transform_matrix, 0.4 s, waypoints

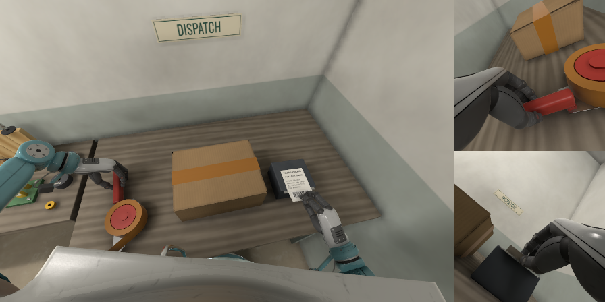R 329 -214 85, 83 34 -45, 42 17 89, 0, tips 15 42 123, 21 53 124, 4 53 125. L 350 408 36, -19 -16 -97, -63 78 0, 18, tips 14 -28 125, 24 -59 125, 6 -63 127. Base. Head 5 54. Camera 119 6 604, 58 5 -81, 8 -100 0
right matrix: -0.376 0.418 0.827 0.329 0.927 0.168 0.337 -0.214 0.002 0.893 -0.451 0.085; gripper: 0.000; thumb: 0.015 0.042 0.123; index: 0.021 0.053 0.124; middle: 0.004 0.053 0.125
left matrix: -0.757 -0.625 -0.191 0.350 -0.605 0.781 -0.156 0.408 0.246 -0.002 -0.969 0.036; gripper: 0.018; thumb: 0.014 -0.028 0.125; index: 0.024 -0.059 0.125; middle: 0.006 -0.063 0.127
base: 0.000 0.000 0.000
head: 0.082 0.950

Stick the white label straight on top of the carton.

right matrix: -0.581 0.373 0.723 0.320 0.814 0.271 0.514 -0.217 -0.004 0.887 -0.461 0.164; thumb: 0.017 0.058 0.116; index: 0.020 0.041 0.120; middle: 0.005 0.045 0.121
left matrix: -0.756 -0.627 -0.188 0.349 -0.608 0.779 -0.154 0.409 0.243 -0.002 -0.970 0.036; gripper: 0.025; thumb: 0.014 -0.025 0.125; index: 0.025 -0.062 0.125; middle: 0.006 -0.068 0.127
